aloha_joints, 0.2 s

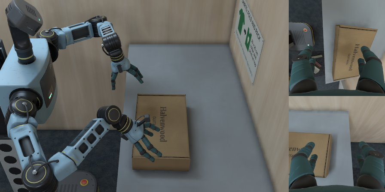R joints 64 69 -58 126 -130 73 -36, 545 -257 228, 71 1 -70, 2 -100 0, 107, tips 18 -62 131, 19 62 131, -19 62 131, -19 -62 131. L joints 83 44 -70 122 -101 103 77, 431 127 219, 25 0 -97, 97 4 25, 112, tips 18 66 131, 19 -66 131, -19 -66 131, -19 66 131. Torso joints 677. Base. Camera 515 -1126 1222, 0 75 -66, 100 -1 -1
[1.445, 0.765, -1.214, 2.138, -1.758, 1.791, 1.343, 1.00, 0.018, 0.066, 0.131, 0.019, -0.066, 0.131, -0.019, -0.066, 0.131, -0.019, 0.066, 0.131, 1.112, 1.203, -1.012, 2.191, -2.266, 1.276, -0.624, 0.96, 0.018, -0.062, 0.131, 0.019, 0.062, 0.131, -0.019, 0.062, 0.131, -0.019, -0.062, 0.131, 0.677, 0.000, 0.000, 0.000]

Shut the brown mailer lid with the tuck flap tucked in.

[1.438, 0.825, -1.196, 2.185, -1.736, 1.794, 1.333, 1.00, 0.018, 0.066, 0.130, 0.019, -0.066, 0.131, -0.019, -0.066, 0.131, -0.019, 0.066, 0.132, 1.081, 1.343, -0.988, 2.295, -2.215, 1.233, -0.610, 1.00, 0.018, -0.066, 0.131, 0.019, 0.065, 0.131, -0.019, 0.067, 0.131, -0.019, -0.067, 0.131, 0.677, 0.000, 0.000, 0.000]
